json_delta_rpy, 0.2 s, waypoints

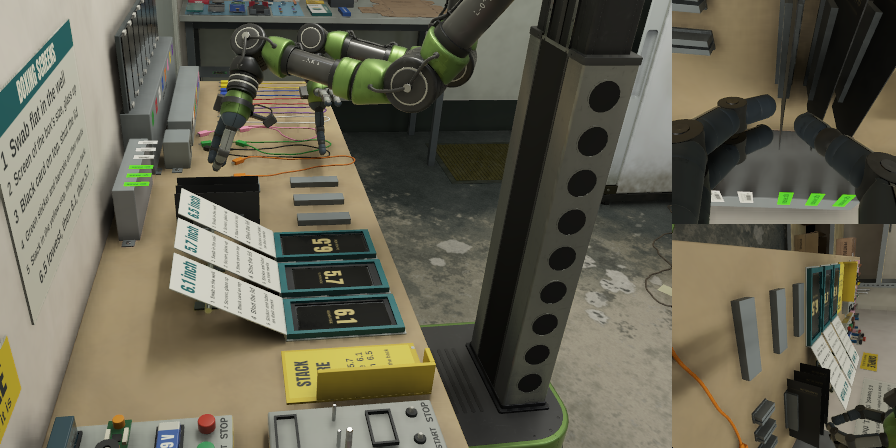R 368 -190 906, -9 89 -45, -5 45 89, 126, tips 0 -86 139, 12 84 140, -12 85 140. L 621 0 915, 35 2 -94, 1 100 3, 13, tips 0 16 145, 12 -14 146, -12 -14 146. Base. Camera 590 1213 1463, -15 -85 -50, -99 15 5

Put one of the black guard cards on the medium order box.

{"right": {"position": {"x": 0.1, "y": -0.1, "z": -0.1}, "rotation": {"roll": 0.1, "pitch": 0.0, "yaw": 0.0}, "thumb": {"thumb_x": 0.0, "thumb_y": 0.2, "thumb_z": 0.4}, "index": {"index_x": 0.0, "index_y": 0.6, "index_z": -0.1}, "middle": {"middle_x": 0.0, "middle_y": 0.9, "middle_z": -0.4}}, "left": {"position": {"x": -0.1, "y": 0.8, "z": -6.8}, "thumb": {"thumb_x": 0.0, "thumb_y": 0.3, "thumb_z": 0.1}, "index": {"index_x": 0.0, "index_y": -0.3, "index_z": 0.1}, "middle": {"middle_x": 0.0, "middle_y": -0.3, "middle_z": 0.1}}}
